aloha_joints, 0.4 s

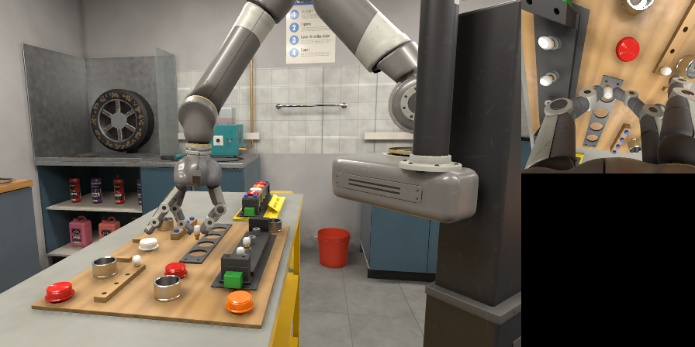R joints -28 35 19 115 -29 35 -10, 415 355 109, 3 5 -100, 47 88 6, 13, tips 0 -20 175, 30 108 170, 0 17 177, -30 100 174. Torso joints 859. Base. Camera -387 689 369, 83 -54 -15, -55 -84 -1
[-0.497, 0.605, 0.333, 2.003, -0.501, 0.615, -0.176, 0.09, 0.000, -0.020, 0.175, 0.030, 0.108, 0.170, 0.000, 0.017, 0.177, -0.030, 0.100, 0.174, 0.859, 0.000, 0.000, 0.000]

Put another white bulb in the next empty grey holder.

[-0.337, 0.482, 0.288, 2.241, -0.428, 0.472, -0.143, 0.00, 0.000, -0.008, 0.171, 0.030, 0.104, 0.173, 0.000, -0.002, 0.170, -0.030, 0.097, 0.176, 0.859, 0.000, 0.000, 0.000]
